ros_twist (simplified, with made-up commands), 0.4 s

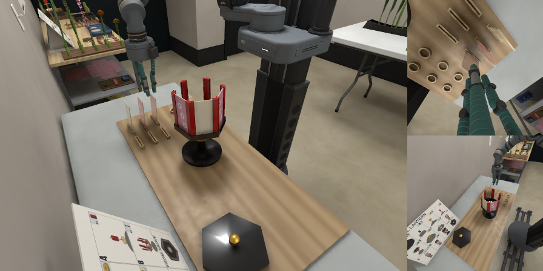R 571 -104 163, 0 1 -100, 100 -5 0, 26. Base. Camera 809 723 594, -39 -67 -63, -85 53 -3

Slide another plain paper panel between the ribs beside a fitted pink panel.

twist: {linear: {x: -0.006, y: 0.001, z: -0.009}, angular: {x: -0.01, y: -0.05, z: 0.05}}
gripper: {position: 0.026}
cmd_vel: {linear: {x: 0.000, y: 0.000}, angular: {z: 0.000}}
